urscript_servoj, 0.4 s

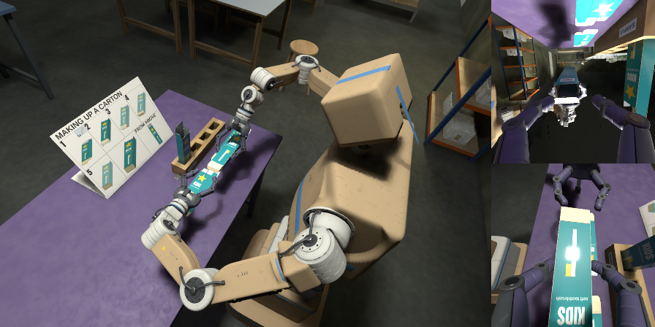R joints 90 35 -87 101 -53 10 158, 430 -66 161, 9 64 -76, 99 -2 10, 46, tips 0 -32 146, 0 31 146. L joints 52 33 -54 70 -51 44 -60, 446 67 156, -1 -100 -8, 100 -1 0, 55, tips 0 36 146, 0 -35 147. Torso joints 482. Base. Camera 133 579 961, 20 -61 -77, -90 -43 10
servoj([1.5751, 0.6184, -1.5240, 1.7650, -0.9274, 0.1704, 2.7510]) # right
rq_move(161) # right
set_thumb([0.000, -0.032, 0.146]) # right
set_index([0.000, 0.031, 0.146]) # right
servoj([0.9030, 0.5721, -0.9440, 1.2266, -0.8942, 0.7694, -1.0521]) # left
rq_move(145) # left
set_thumb([0.000, 0.036, 0.146]) # left
set_index([0.000, -0.035, 0.147]) # left
set_torso([0.482])
set_base([0.000, 0.000, 0.0000])

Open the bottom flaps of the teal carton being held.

servoj([1.4946, 0.6521, -1.5473, 1.8542, -0.8993, 0.0710, 2.7426]) # right
rq_move(191) # right
set_thumb([0.000, -0.022, 0.144]) # right
set_index([0.000, 0.018, 0.143]) # right
servoj([0.8700, 0.6209, -0.9340, 1.4204, -0.9310, 0.5646, -0.9489]) # left
rq_move(144) # left
set_index([0.000, -0.036, 0.147]) # left
